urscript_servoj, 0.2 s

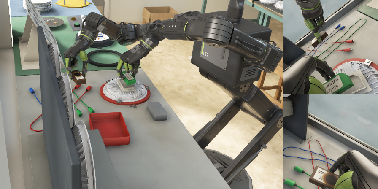R joints 74 28 -48 73 54 -77 42, 665 -157 912, 3 33 -94, 100 -8 1, 18, tips 15 24 125, 14 70 126, 7 45 63, -10 43 56, -22 41 51. L joints 116 1 -107 98 74 -68 95, 462 -112 892, 3 -3 -100, -99 15 -4, 31, tips 15 -23 124, 23 -69 125, 6 -69 125, -10 -43 56, -22 -42 51. Torso joints 272. Base. Camera 1220 1029 1556, -52 -71 -48, -83 55 8
servoj([1.2985, 0.4850, -0.8300, 1.2678, 0.9437, -1.3453, 0.7412]) # right
rq_move(207) # right
set_thumb([0.015, 0.024, 0.125]) # right
set_index([0.014, 0.070, 0.126]) # right
set_middle([0.007, 0.045, 0.063]) # right
set_ring([-0.010, 0.043, 0.056]) # right
set_little([-0.022, 0.041, 0.051]) # right
servoj([2.0320, 0.0197, -1.8663, 1.7048, 1.2858, -1.1947, 1.6532]) # left
rq_move(172) # left
set_thumb([0.015, -0.023, 0.124]) # left
set_index([0.023, -0.069, 0.125]) # left
set_middle([0.006, -0.069, 0.125]) # left
set_ring([-0.010, -0.043, 0.056]) # left
set_little([-0.022, -0.042, 0.051]) # left
set_torso([0.272])
set_base([0.000, 0.000, 0.0000])

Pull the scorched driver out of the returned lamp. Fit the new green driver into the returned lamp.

servoj([1.3005, 0.4847, -0.8298, 1.2682, 0.9441, -1.3477, 0.7420]) # right
rq_move(247) # right
set_thumb([0.016, 0.041, 0.121]) # right
set_index([0.017, 0.053, 0.121]) # right
set_little([-0.021, 0.041, 0.052]) # right
servoj([2.0142, 0.0004, -1.8506, 1.6622, 1.3200, -1.1525, 1.5178]) # left
rq_move(212) # left
set_thumb([0.016, -0.039, 0.121]) # left
set_index([0.023, -0.060, 0.123]) # left
set_middle([0.006, -0.062, 0.123]) # left
set_little([-0.021, -0.041, 0.052]) # left
set_torso([0.271])
